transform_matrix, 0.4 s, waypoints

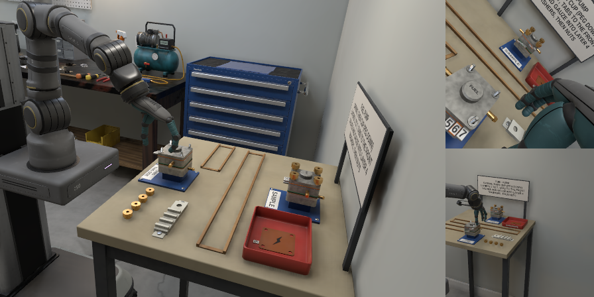R 474 -102 122, 0 0 -100, 100 0 0, 57, tips 13 5 105, 18 75 106, 4 75 105. Base. Camera 788 -735 420, -22 89 -39, 96 28 9
matrix: -0.005 1.000 0.000 0.474 1.000 0.005 -0.004 -0.102 -0.004 0.000 -1.000 0.122; gripper: 0.057; thumb: 0.013 0.005 0.105; index: 0.018 0.075 0.106; middle: 0.004 0.075 0.105
base: 0.000 0.000 0.000

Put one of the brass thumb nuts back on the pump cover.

matrix: -0.007 1.000 0.001 0.470 1.000 0.007 0.000 -0.135 0.000 0.001 -1.000 0.041; gripper: 0.039; thumb: 0.013 0.015 0.104; index: 0.018 0.065 0.105; middle: 0.004 0.064 0.105
